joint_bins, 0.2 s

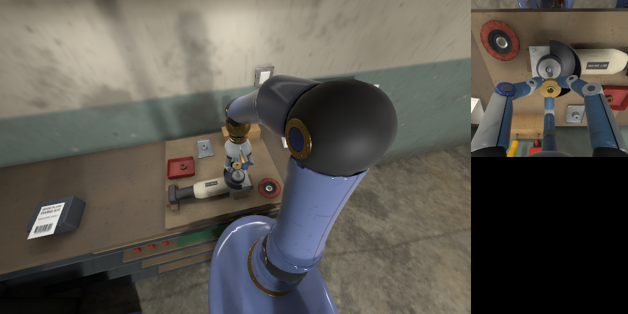R joints 8 4 13 125 -1 51 -53, 393 27 148, 0 0 -100, 52 86 0, 30, tips 0 -21 147, 20 12 147, -21 12 146. Torso joints 579. Base. Head -14 52. Camera 13 132 697, 60 -15 -78, -25 -97 0

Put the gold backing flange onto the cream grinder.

128 123 128 137 130 124 126 26 128 128 128 128 128 128 128 128 128 128 128 128 128 128 128
